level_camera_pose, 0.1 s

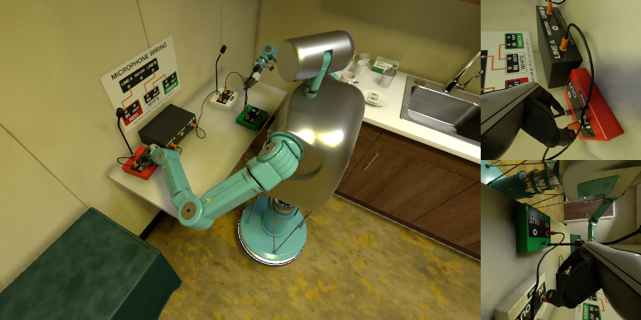R 80 828 1179, -64 77 -2, -7 -8 -99, 23, tips 15 20 124, 15 73 126, 6 44 74. L -386 870 642, -76 65 -9, 12 0 -99, 23, tips 15 -21 124, 15 -73 125, 7 -44 74. Base. Camera 960, 5 80 60, 100 -6 0
R520707545436577498493492401023t500500500i500500500m500500500 L403718410424565491512500401023t500500500i500500500m500500500 B500500500

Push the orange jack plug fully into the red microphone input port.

Rt500499501m500499500 L403718410424564494508500400023t500501500
